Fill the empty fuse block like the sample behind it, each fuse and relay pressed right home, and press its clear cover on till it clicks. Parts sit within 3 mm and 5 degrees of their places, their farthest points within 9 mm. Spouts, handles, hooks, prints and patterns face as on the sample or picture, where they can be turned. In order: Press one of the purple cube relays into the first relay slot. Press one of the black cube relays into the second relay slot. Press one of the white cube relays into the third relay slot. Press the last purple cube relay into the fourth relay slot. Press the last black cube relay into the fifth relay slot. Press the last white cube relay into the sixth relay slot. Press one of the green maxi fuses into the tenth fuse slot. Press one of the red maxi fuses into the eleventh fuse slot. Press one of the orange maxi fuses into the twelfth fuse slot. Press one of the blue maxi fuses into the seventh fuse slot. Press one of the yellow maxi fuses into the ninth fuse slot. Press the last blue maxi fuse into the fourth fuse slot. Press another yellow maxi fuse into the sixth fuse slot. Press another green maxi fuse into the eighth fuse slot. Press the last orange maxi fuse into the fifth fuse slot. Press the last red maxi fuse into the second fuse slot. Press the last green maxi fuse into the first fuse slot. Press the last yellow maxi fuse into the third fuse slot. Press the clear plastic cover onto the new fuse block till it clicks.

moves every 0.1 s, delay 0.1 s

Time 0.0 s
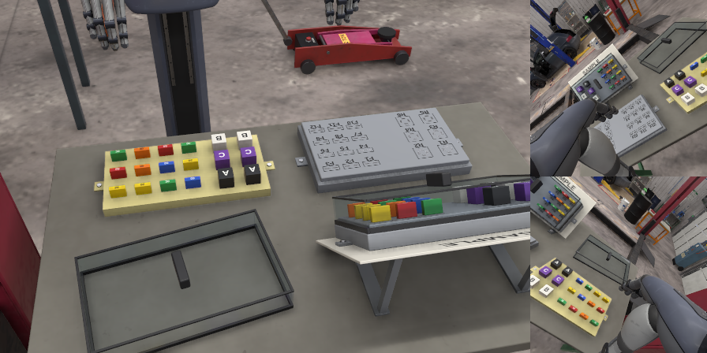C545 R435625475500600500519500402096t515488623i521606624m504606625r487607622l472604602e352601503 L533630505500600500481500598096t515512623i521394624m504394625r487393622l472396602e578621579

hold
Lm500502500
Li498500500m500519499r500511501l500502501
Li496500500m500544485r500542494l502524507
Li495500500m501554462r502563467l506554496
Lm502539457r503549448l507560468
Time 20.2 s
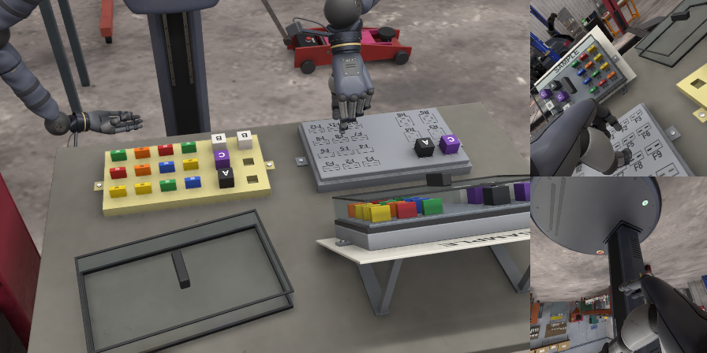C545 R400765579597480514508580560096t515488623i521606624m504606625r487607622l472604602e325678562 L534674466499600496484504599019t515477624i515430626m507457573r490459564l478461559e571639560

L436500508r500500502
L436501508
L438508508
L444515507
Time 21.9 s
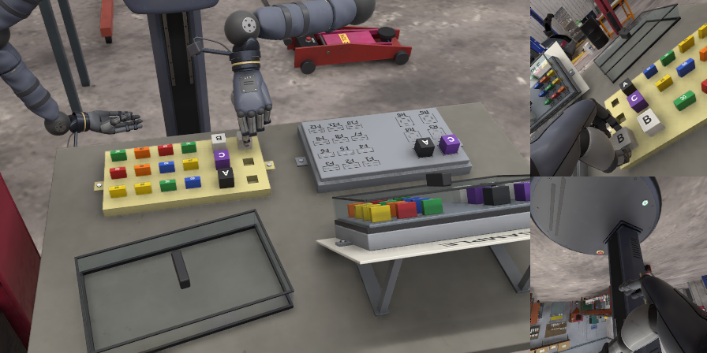C545 R400765579597480514508580560096t515488623i521606624m504606625r487607622l472604602e325678562 L491688471500600497483503598015t515475625i515433626m507457574r490459566l478461559e555648542

L500488500t503470489i505531487m500500497r500500497
L500477501t503467487i506533485m500500497r500500497l501499497
L504468501m500500497r500500497
L518464501t504468487m500500497r500500497l500500498
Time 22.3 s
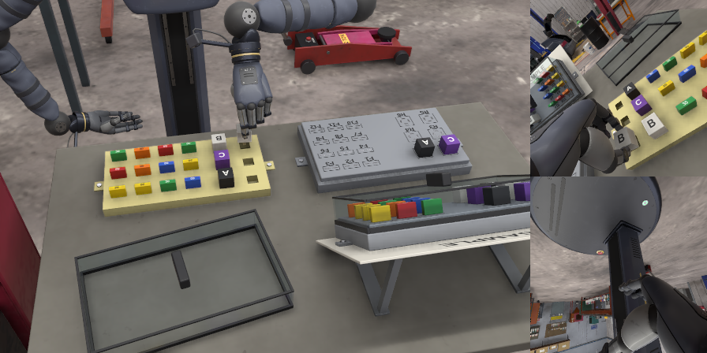C545 R400765579597480514508580560096t515488623i521606624m504606625r487607622l472604602e325678562 L492680471500600497483503598012t514473624i516435625m507456570r490459562l479460556e555645541

L535466501m500500497r500500497l500500498e521480517
L549477502t505468487m500500497r500500497l500500498e527484528
L557488502e529490536
L560497502m500500497r500499497l500499498e527493539
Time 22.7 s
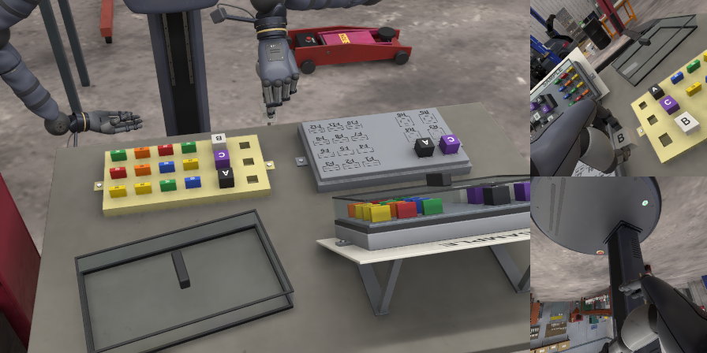C545 R400765579597480514508580560096t515488623i521606624m504606625r487607622l472604602e326678562 L511669472500600497483503598012t515473624i516434625m507456566r490459559l479460554e566638552

L560499502e523493538
L560500502e519493536
L560500502m500499498r500499499l500499499
L560500502
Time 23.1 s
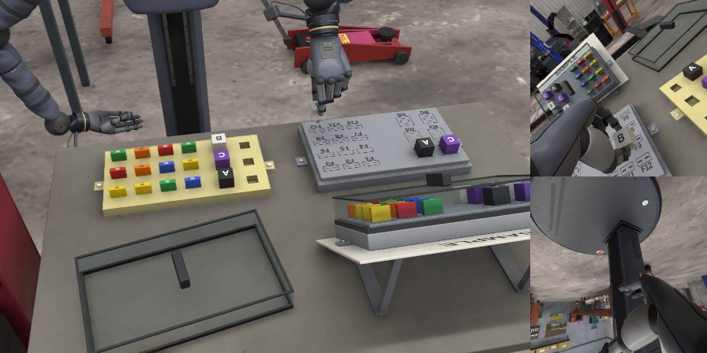C545 R400765579597480514508580560096t515488623i521606624m504606625r487607622l472604602e325678562 L537669473500600497483503598012t515473624i516434625m507456564r490458557l478459552e574636567

L560500502
L560499502
L560500502500500499500
L560500502
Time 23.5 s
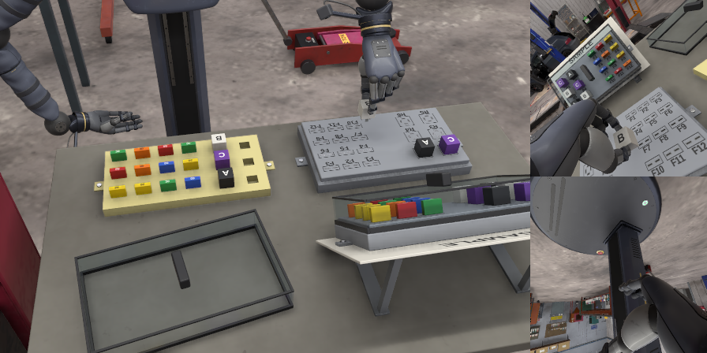C545 R400765579597480514508580560096t515488623i521606624m504606625r487607622l472604602e326678562 L563669474500600497483503599013t515473624i516434625m507455563r490458556l478458551e577634577

L560500502
L559503502
L557506502e501496501
L547514502e500499498
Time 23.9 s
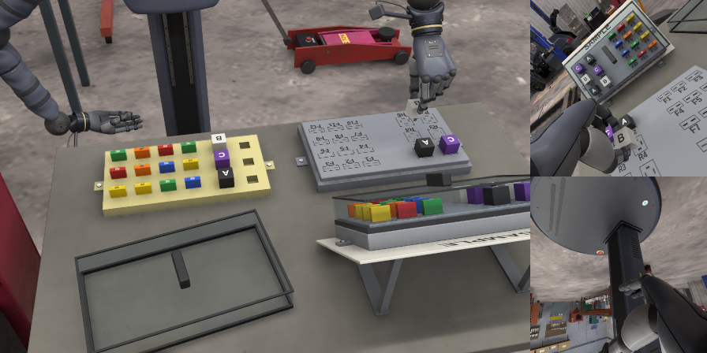C545 R400765579597480514508580560096t515488623i521606624m504606625r487607622l472604602e325678562 L588671475500600497483503599013t515473624i516434625m507455563r490458556l478458551e578633580

L534520502
L517522501
L506517500t505468487r500499499
L500509500
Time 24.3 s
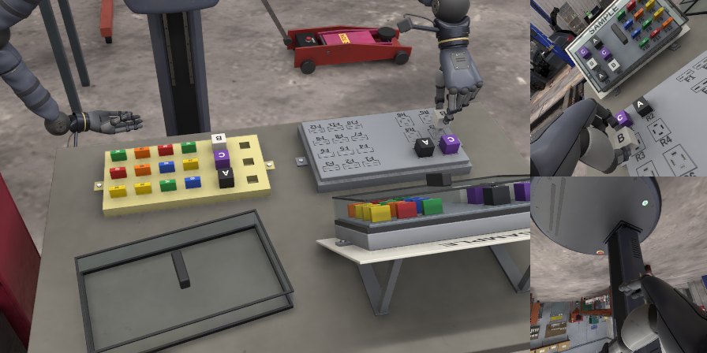C545 R400765579597480514508580560096t515488623i521606624m504606625r487607622l472604602e326678562 L598679476500600497483503599013t515473624i516434625m507455563r490458556l478458551e578635579

L499503500
hold
hold
hold
L501499499501500501500
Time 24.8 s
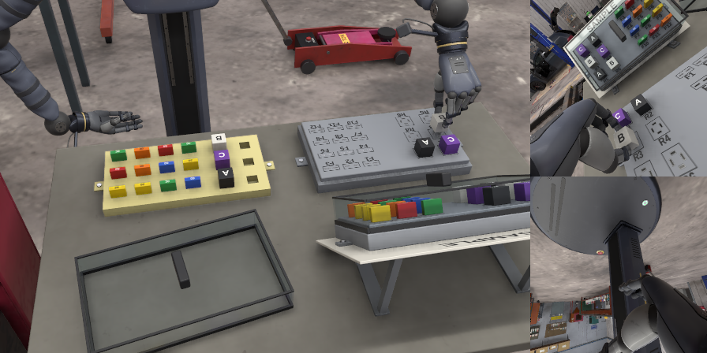C545 R400765579597480514508580560096t515488623i521606624m504606625r487607622l472604602e326678562 L598680476501600497483503598013t516473624i516435625m507455563r490457556l478458551e578635579

L501499498
L501500498
L500502500
L500505501
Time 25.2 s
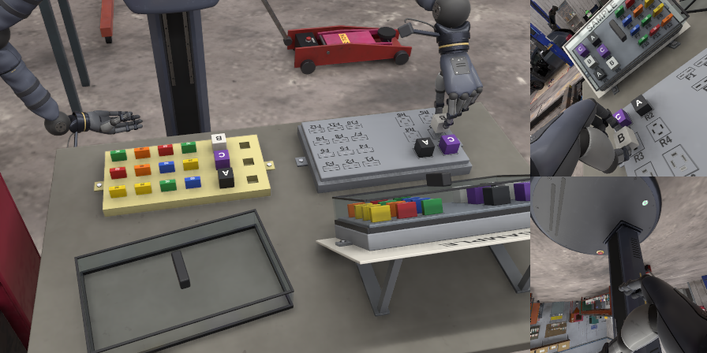C545 R400765579597480514508580560096t515488623i521606624m504606625r487607622l472604602e326678562 L598680475500600497483502599013t516473624i516435625m507455563r490457556l478458551e577635578

L500507501
L500509500
L500511500
L500515500501500500500
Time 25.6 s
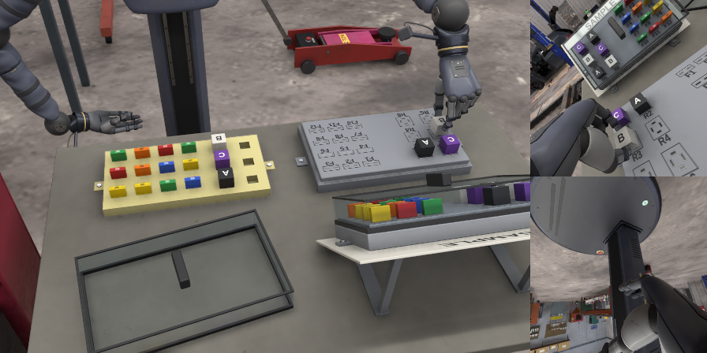C545 R400765579597480514508580560096t515488623i521606624m504606625r487607622l472604602e326678562 L598682475500600497483503599013t516473624i516435625m507455563r490457556l478458551e577636578

L501518500
L501523499
L501524499t502468487
L501525500
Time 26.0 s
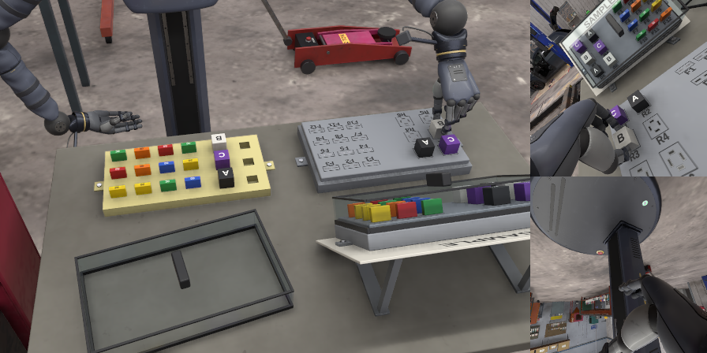C545 R399765580597480514508580560096t515488623i521606624m504606625r487607622l472604602e326678562 L598684475500600496483504598013t516474624i516435625m507455563r490457556l478458551e577637578

L501523500
L501515500
L501506500
L501502500
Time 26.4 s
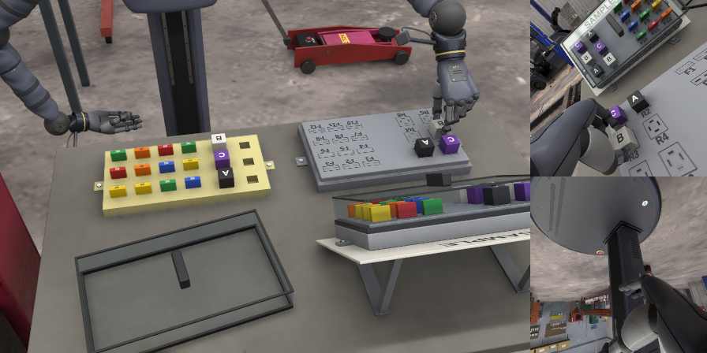C545 R400765580597480514508580560096t515488623i521606624m504606625r487607622l472604602e326678562 L598684475500600497483503598013t516473623i516435625m507455563r490457556l478458551e577637578

L501498500
hold
hold
hold
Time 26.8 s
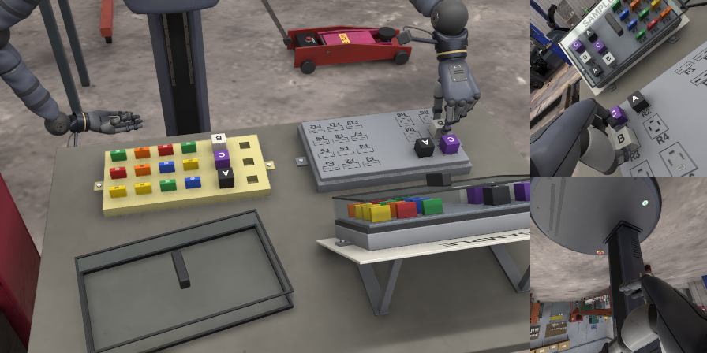C545 R400765579597480514508580560096t515488623i521606624m504606625r487607622l472604602e325678562 L598684475500600498483502599013t516474624i516435625m507455563r490457556l478458551e577637578

Lt501483496i502517495
L500498500t500501500i500501500
L499492500t500501500i500499500
L495484499t500502500i500498500
L480478497t500502500i500498500
L464479495m500500502r500501501l500501501
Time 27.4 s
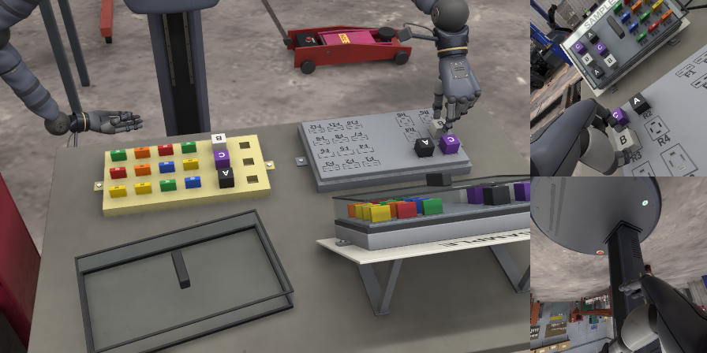C545 R400765579597480514508580560096t515488623i521606624m504606625r487607622l472604602e326678562 L597680475500600498483502598017t516476624i516433625m507455563r490457556l478458551e577635578

L450486492i500498500m500501506r500501502l500500503e500495498
L441494490t499500500i500498500r500502506l501502505e499496494
L438499490t499499500m500500506r500501504l501501503e497502490
L437500490m499500506l501502503e495505485
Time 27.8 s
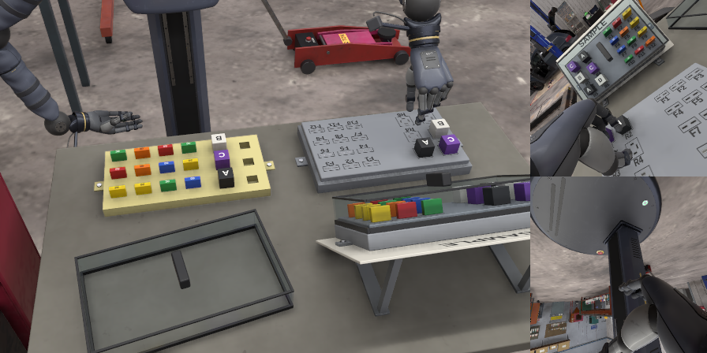C545 R400765579597480514508580560096t515488623i521606624m504606625r487607622l472604602e325678562 L574675471500600498483502599019t515478624i516430626m507456568r490459560l478460555e577635575

L437500490r500502503l501501503
L437500490499500500500r500502503
L438500490m500500501r500501503l500500502
L438501490
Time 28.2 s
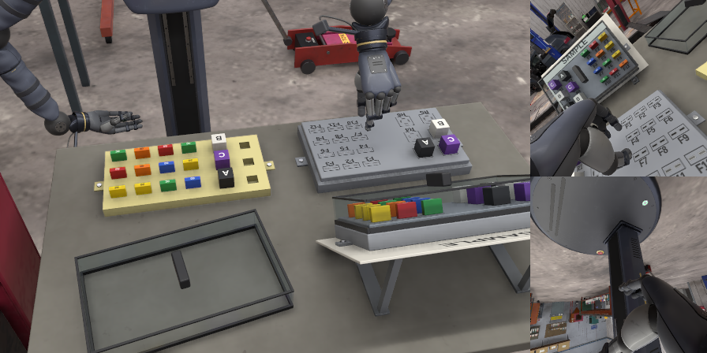C545 R400765579597480514508580560096t515488623i521606624m504606625r487607622l472604602e325678562 L547674467501600497483503598019t515477624i516430626m506457573r490461564l479461558e573637565

L438500490r500499501l500500501
L437500490r500499501e479504464
L437500490r500499501e476502463
L438500490e472504463
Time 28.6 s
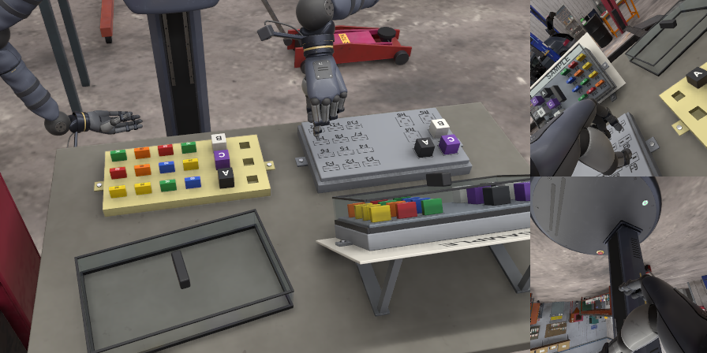C545 R400765579597480514508580560096t515488623i521606624m504606625r487607622l472604602e325678562 L521675462500600497483503598019t515477624i516430626m506457574r490460565l479461559e564640549

L438500490e468504463
L438502490e465503464
L440508491499500500500
L446515492
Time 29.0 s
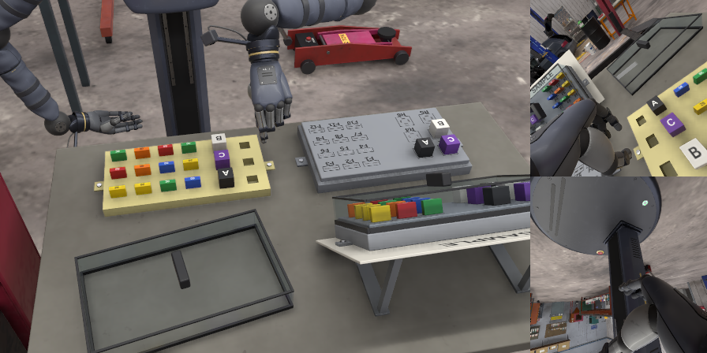C545 R400765579597480514508580560096t515488623i521606624m504606625r487607622l472604602e326678562 L494675458500600497483503598019t515477624i516430626m506457574r490460566l479461559e549642534

L463523495
L481527497
L494523499
L499516500
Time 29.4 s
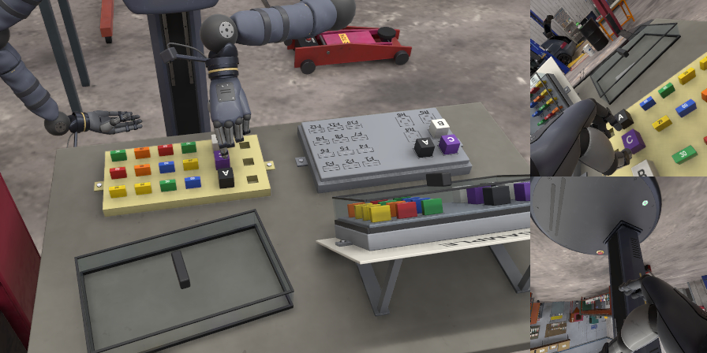C545 R400765579597480514508580560096t515488623i521606624m504606625r487607622l472604602e325678562 L480685455501600497483504598019t515477624i516430626m506457574r490460566l479461559e541647529

L500508501
hold
L500500500
hold
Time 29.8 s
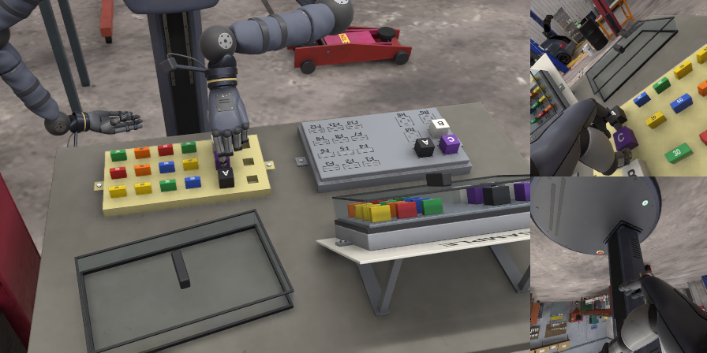C545 R400765579597480514508580560096t515488623i521606624m504606625r487607622l472604602e325678562 L480688456501600496483504598019t515477624i516430626m506457574r490460566l479461559e541648530

Lt500496500i499504500
L501501500i499505500
L501502500t500496500i500506500
Lt500495499i501507498
Lt502483495i503518494m500500498r500500498l500500498
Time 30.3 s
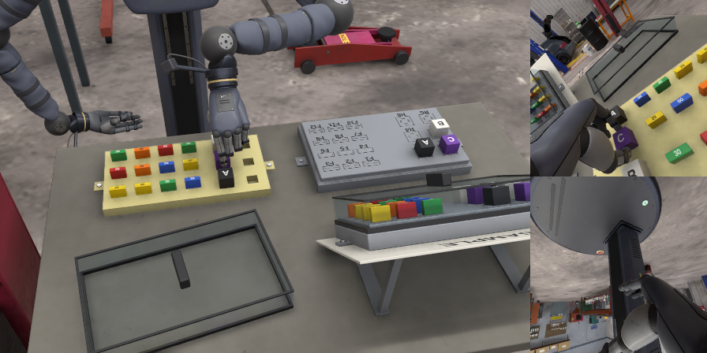C545 R400765579597480514508580560096t515488623i521606624m504606625r487607622l472604602e325678562 L480688455500600496483504598015t515475624i515433626m506457574r490460566l479461559e541649530

Lt503471489i505529488m500500497r500500497l501500497
L500500500t503467487i505531486m500500497
L500494500i506532486m500500497r500500497l501499497
L500487500m500500497r500500497
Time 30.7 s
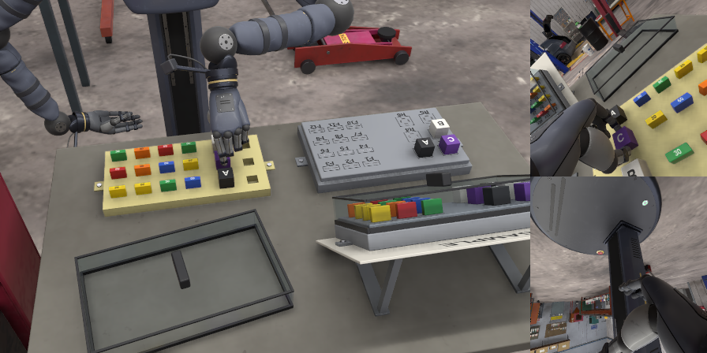C545 R400765579597480514508580560096t515488623i521606624m504606625r487607622l472604602e326678562 L480688456501600496483504598012t515473624i516434625m506457571r491460563l479461557e541648530

L500476500m500500497l500500498e501485496
L504469501t504468487m500500497r499500497l500500498
L518465503
L534467506m500500497r500499497l500499498
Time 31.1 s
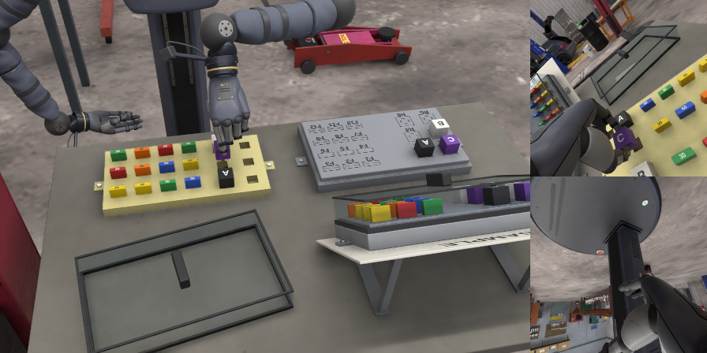C545 R400765579597480514508580560096t515488623i521606624m504606625r487607622l472604602e326678562 L481678456501600496483504598012t515473624i515434625m506456567r490460559l479460554e544642530

L548476508
L556488509
L559496510m500499498r499499499l500499499e536494534
L559500510
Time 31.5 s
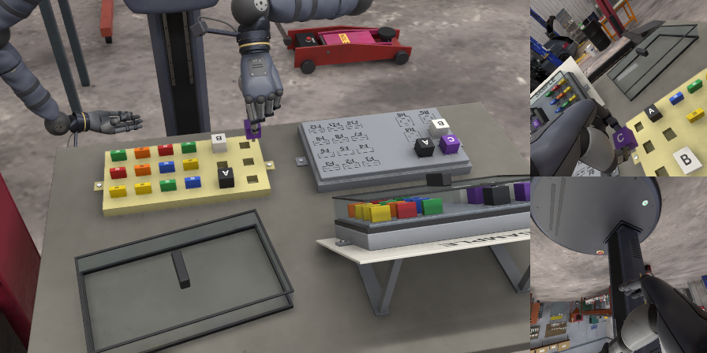C545 R400765579597480514508580560096t515488623i521606624m504606625r487607622l472604602e326678562 L503669459500600496483504598012t515473624i515434625m506456564r490459557l479459552e558639542

L559500509
L558500510r500498499
L559500510
L559500510
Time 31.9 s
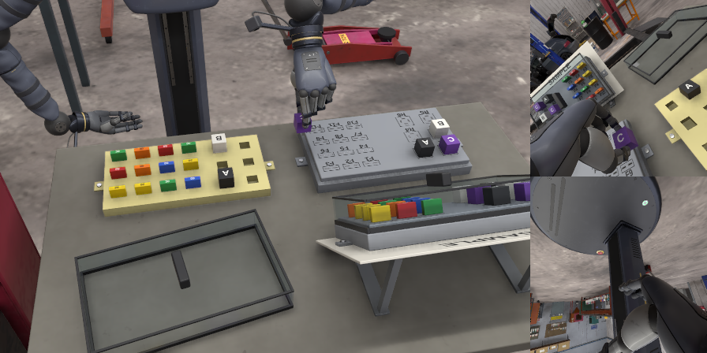C545 R400765579597480514508580560096t515488623i521606624m504606625r487607622l472604602e326678562 L528669464500600496483504598013t515473624i515434625m506455563r490457556l478459551e569638557

L559500509e517492533
L558500509
L559500510
L559500510
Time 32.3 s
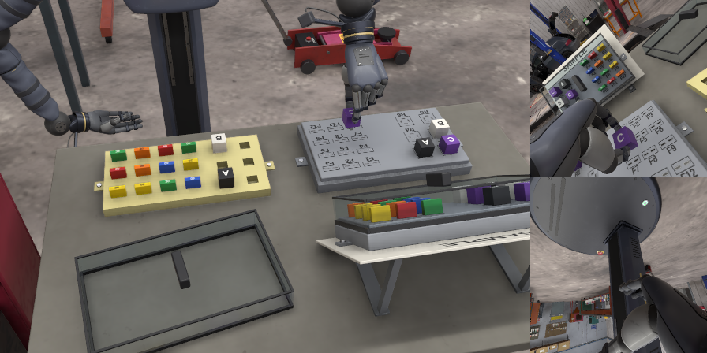C545 R400765579597480514508580560096t515488623i521606624m504606625r487607622l472604602e326678562 L553669468500600496483504598013t515473624i515434625m506455563r490457556l478459551e575635571

L558503510
L556506509500500499500
L546514508
L533521505
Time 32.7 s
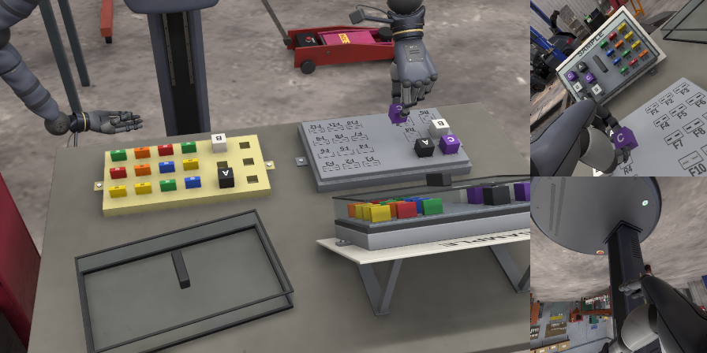C545 R400765579597480514508580560096t515488623i521606624m504606625r487607622l472604602e326678562 L578671472501600496483504598013t515473624i515434625m506455563r490457556l478459551e578635578

L518521503
L506517501
L500509500
hold
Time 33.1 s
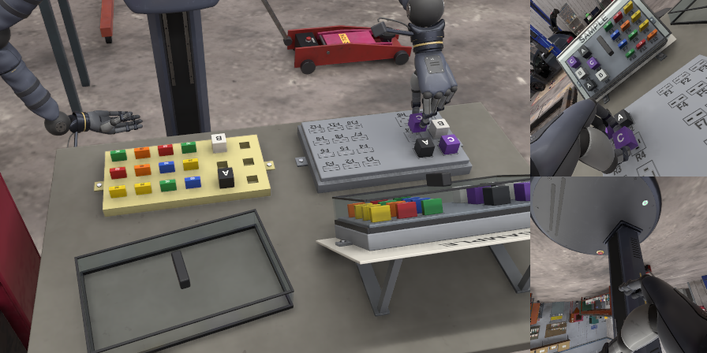C545 R400765579597480514508580560096t515488623i521606624m504606625r487607622l472604602e326678562 L585680473501600496483504598013t515473624i515434625m506455563r490457556l478459551e578636579

hold
hold
hold
L499501500500501501500
L498503499500501502500
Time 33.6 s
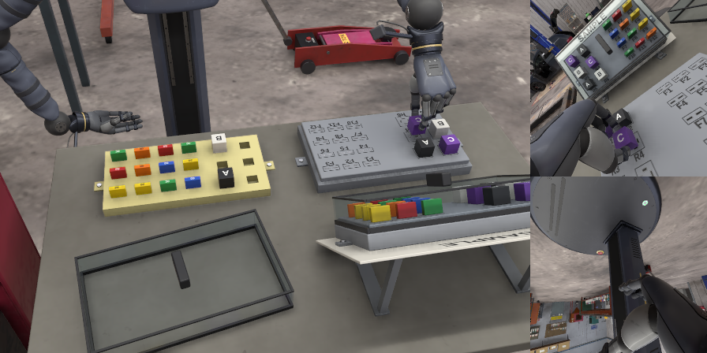C545 R400765579597480514508580560096t515488623i521606624m504606625r487607622l472604602e326678562 L584680473500600496483504599013t515473624i515434625m506455563r490457556l478459551e577636579

L499505499
L500507500
L500509500
L500511500
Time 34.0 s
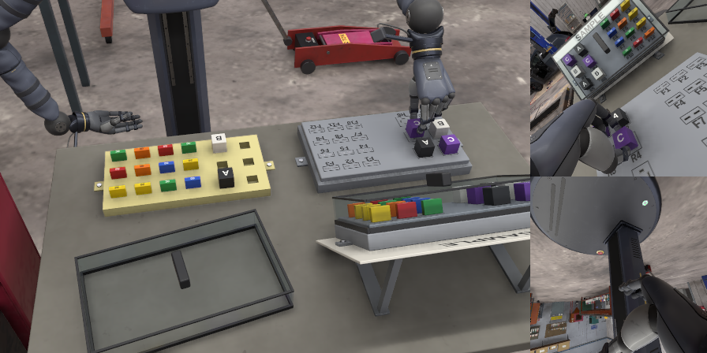C545 R400765579597480514508580560096t515488623i521606624m504606625r487607622l472604602e326678562 L584682473499600496484504599013t515472624i515434625m506455563r490457556l478459551e577637579

L500515500
L501518500e500501500
L501522500
L500524500
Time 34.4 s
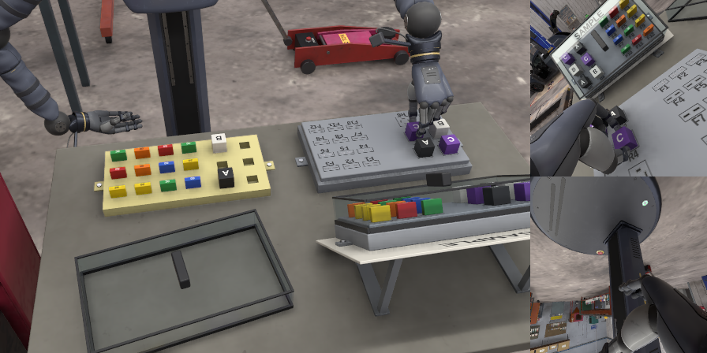C545 R400765580597480514508580560096t515488623i521606624m504606625r487607622l472604602e326678562 L584685473499600495484505598013t515472624i515434625m506455563r490457556l478459551e577637579

L500524500
L500522500
L501515499
L501506500
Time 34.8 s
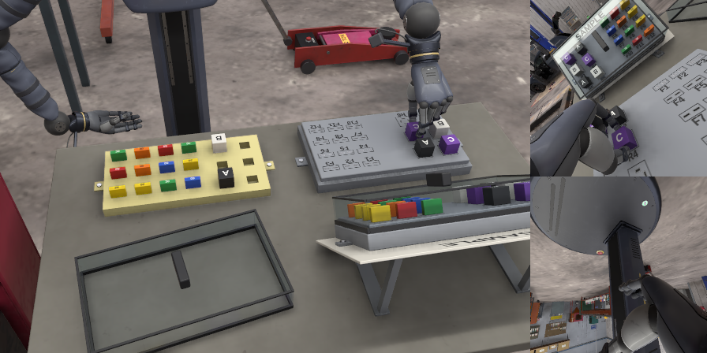C545 R400765580597480514508580560096t515488623i521606624m504606625r487607622l472604602e326678562 L584685473500600494483505598012t514472623i515434625m506455563r490457556l478459551e577637579

L500501500
L500498500
hold
hold
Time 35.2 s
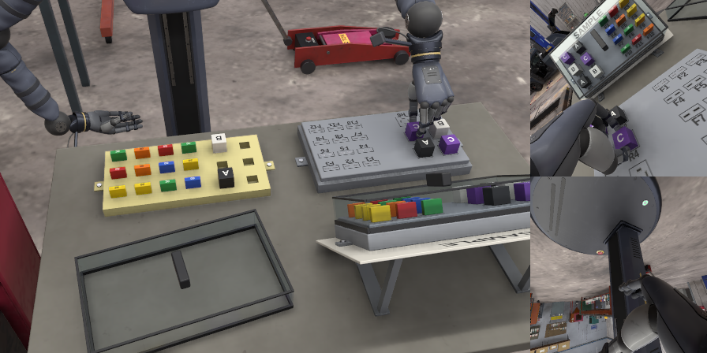C545 R400765579597480514508580560096t515488623i521606624m504606625r487607622l472604602e325678562 L584684473499600496484504599013t515473624i515434625m506456563r490457556l478459551e577637579

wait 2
Lt502483495i503517495
L499498500t500499500i500500501
L498492499t500501500i500499500
L494484498t500502500i500498500
L481478494t500502499i500498499
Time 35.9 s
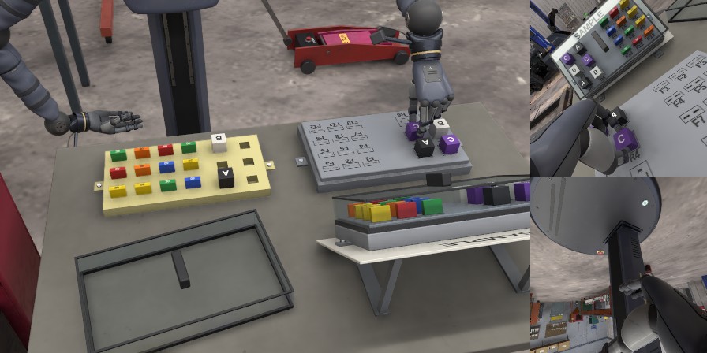C545 R400765579597480514508580560096t515488623i521606624m504606625r487607622l472604602e325678562 L583681473499600496484504599016t514475624i515432625m506456563r490457556l478459551e577636578

L465479490t500503500m500500501r500501501l500500501
L451487486t500502500m500501506r500502504
L443494483m500502507r500501503l501502505e493501477
L439498482t501500501m500501507r500501506l500501503
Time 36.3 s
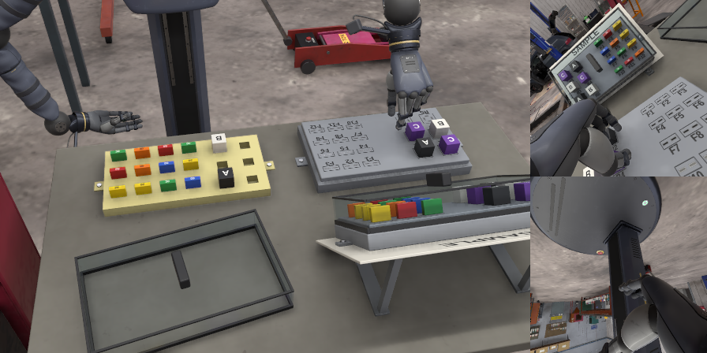C545 R400765579597480514508580560096t515488623i521606624m504606625r487607622l472604602e326678562 L564675467499600496484504599019t514477624i515430625m506457568r490458559l478459553e576636571

L439499482m500500505l501502504
L439500483m500499504r500500503l501502503
L439500482m500500502r500500502l501501503
L439500482500500499500m500499502r500500502e478503462
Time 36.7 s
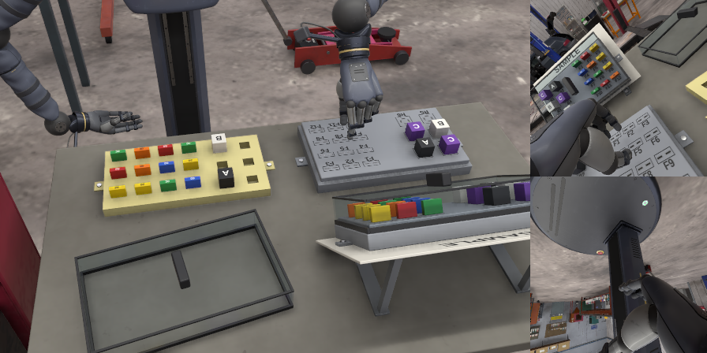C545 R400765579597480514508580560096t515488623i521606624m504606625r487607622l472604602e326678562 L538674459499600496484504599019t515477625i515430625m506457573r490459564l479462558e569639557

L439500482e474503461
L439500482r500501501l500500501e471502462
L439501483r500501501
L439501483
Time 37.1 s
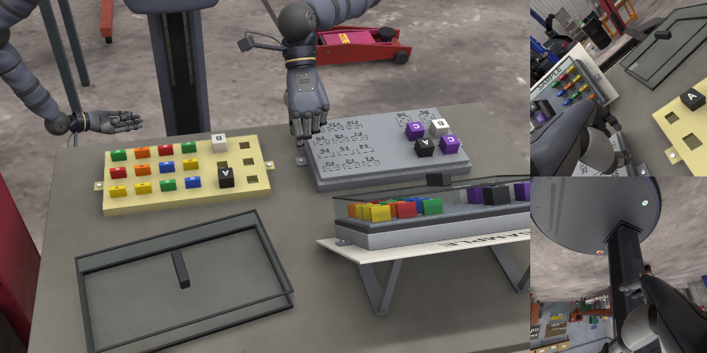C545 R400765579597480514508580560096t515488623i521606624m504606625r487607622l472604602e326678562 L511675451500600496484503599019t515477625i515430625m506456574r490460566l479461559e557640540

L440502482
L442508483
L448516485e461503474
L465523491e473507485
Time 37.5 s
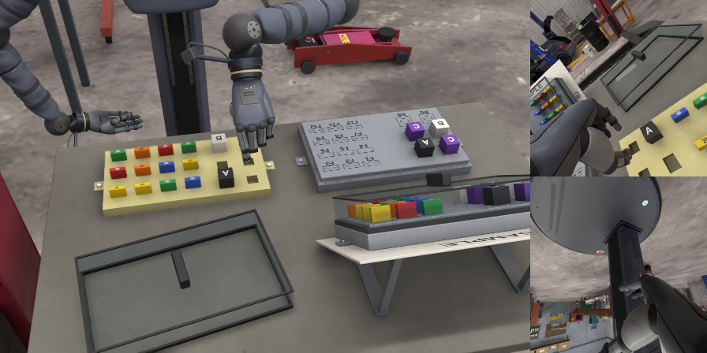C545 R400765579597480514508580560096t515488623i521606624m504606625r487607622l472604602e326678562 L487678444500600497484503599019t515477625i515430625m506456574r490460566l479461559e539642527

L483525495
L495523499
L500516500
L500508500
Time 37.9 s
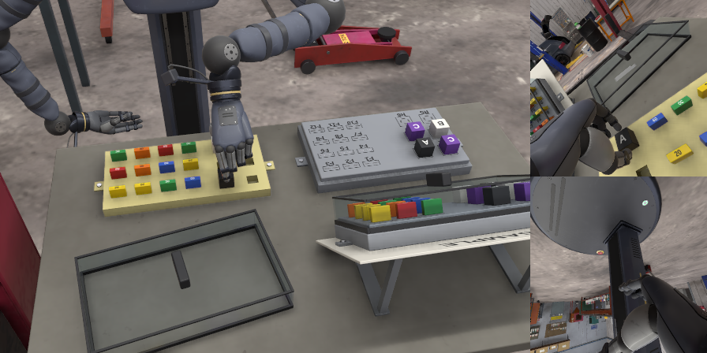C545 R400765579597480514508580560096t515488623i521606624m504606625r487607622l472604602e326678562 L482687442500600497484503599019t515477625i515430625m506456574r490460566l479461559e535646526

hold
hold
hold
L502501501t500495500i500503501
L503502501t500494500
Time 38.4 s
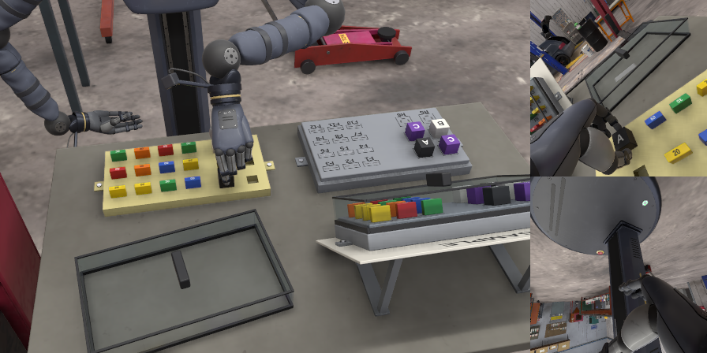C545 R400765579597480514508580560096t515488623i521606624m504606625r487607622l472604602e326678562 L482688442500600496484504599019t515477625i515430625m506456574r490460566l479461559e535647526

Li500505500
L501499500t499499499
L500494500t500487496i502516495m500500498r500500499l500499499
L500486500500499500500t502474491i504527490m500500497r500500497l501499498
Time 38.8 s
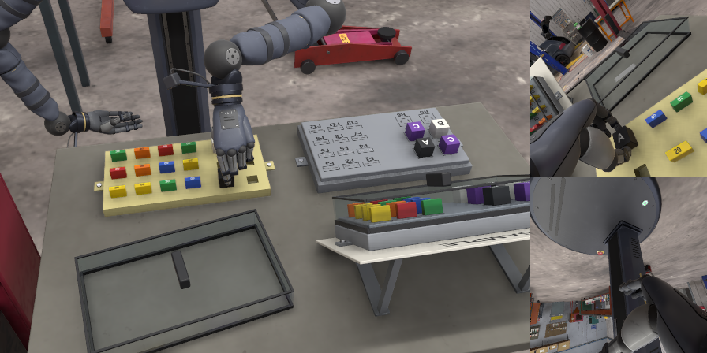C545 R400765579597480514508580560096t515488623i521606624m504606625r487607622l472604602e326678562 L483688442500600496484504599015t515474624i515432626m506456574r490460566l479461559e536646526

L501475500t504466487i506533486m500500497l501500497
L504467501t504466486i506531486m500500497r500500497l501500497
L518465507m500500497r500500497e517481505
L534467514i506531486m500500497r500500497l500500498
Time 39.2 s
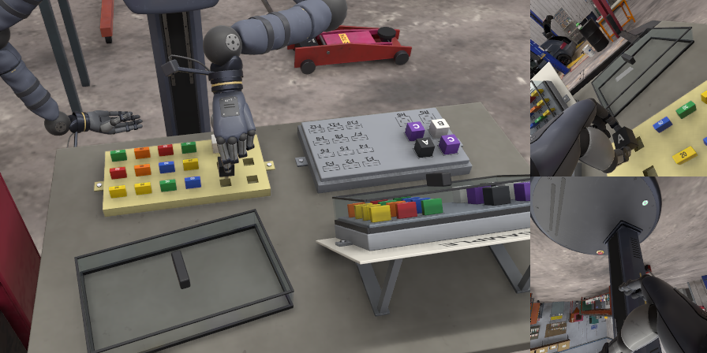C545 R400765579597480514508580560096t515488623i521606624m504606625r487607622l472604602e326678562 L484677443500600496483504598012t515472624i515434625m507456570r490460562l479461556e539641526

L549478520i506532486m500500497r500500497l500500498
L555490523
L557497523t504467487m500500497r500499497l500499498
L557499523e538496538
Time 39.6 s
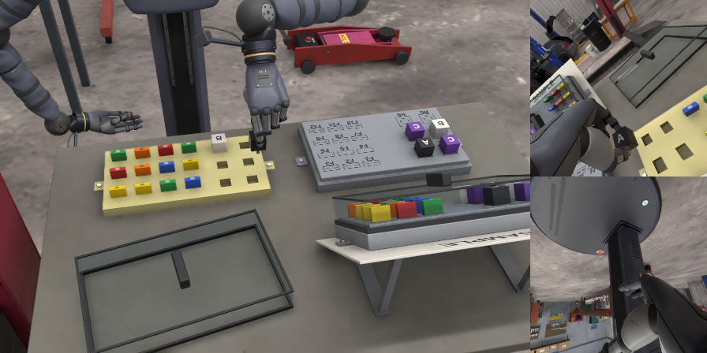C545 R400765579597480514508580560096t515488623i521606624m504606625r487607622l472604602e326678562 L505669452500600496483504598012t515472624i515434625m507456567r490460559l479461554e556639539

L557500523m500500497l500499498
L557500523
L557500523m500499498r499499499l500499499
L557500523
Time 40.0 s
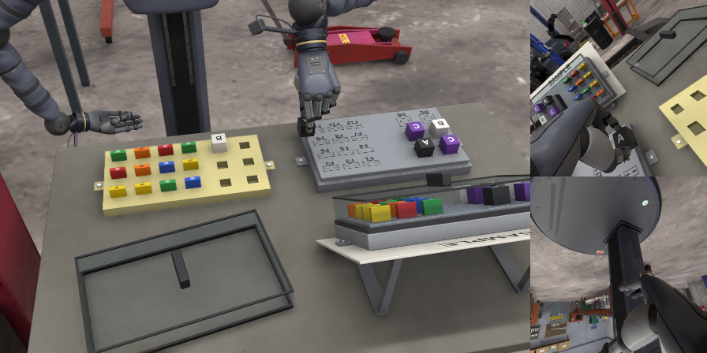C545 R400765579597480514508580560096t515488623i521606624m504606625r487607622l472604602e325678562 L529669462500600496483504598012t515472624i515434625m507456563r490459557l478459551e569637557

L556500523
L556499523r500498499l500499500
L557500523501500499500e514488538
L557500522
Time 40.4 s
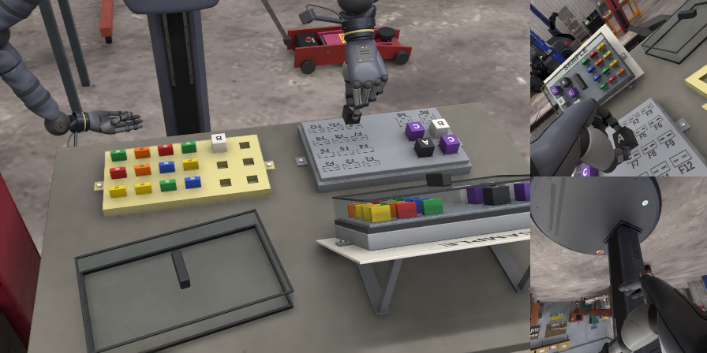C545 R400765579597480514508580560096t515488623i521606624m504606625r487607622l472604602e325678562 L554669472500600496483504598013t515472624i515434625m507455563r490457556l478458551e577634575

L556499522500500500500
L556501523
L557502523
L554507522
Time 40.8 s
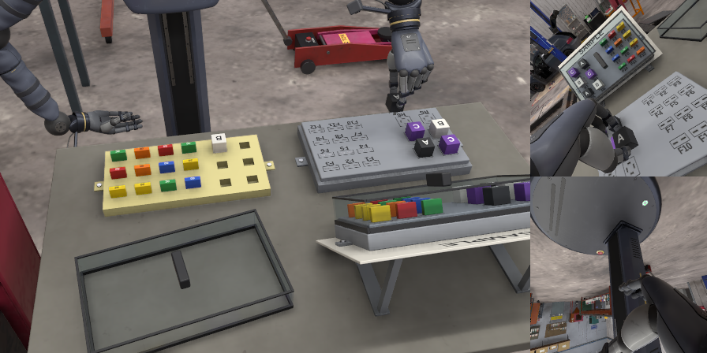C545 R400765579597480514508580560096t515488623i521606624m504606625r487607622l472604602e326678562 L578670482500600497483503599013t515472624i515434625m507455563r490457556l478458551e580631588

L544515518
L532521513
L518521507
L506516502
